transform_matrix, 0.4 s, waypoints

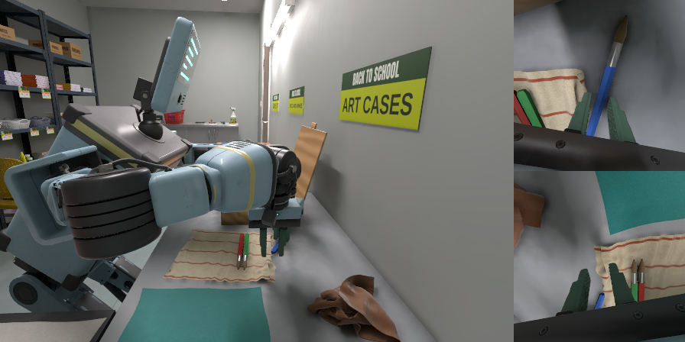R 518 -234 77, 1 11 -99, -99 -10 -2, 29. L 552 -55 21, -1 -2 -100, 93 -36 0, 24. Base. Camera 495 -791 398, -3 97 -23, 100 3 2
right matrix: 0.102 -0.995 0.006 0.518 -0.989 -0.100 0.111 -0.234 -0.110 -0.017 -0.994 0.077; gripper: 0.029
left matrix: 0.361 0.932 -0.014 0.552 0.932 -0.361 -0.024 -0.055 -0.028 -0.004 -1.000 0.021; gripper: 0.024
base: 0.000 0.000 0.000

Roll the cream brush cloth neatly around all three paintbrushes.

right matrix: 0.101 -0.995 0.006 0.518 -0.989 -0.100 0.111 -0.234 -0.110 -0.017 -0.994 0.077
left matrix: 0.361 0.933 -0.014 0.553 0.932 -0.361 -0.024 -0.056 -0.027 -0.004 -1.000 0.016
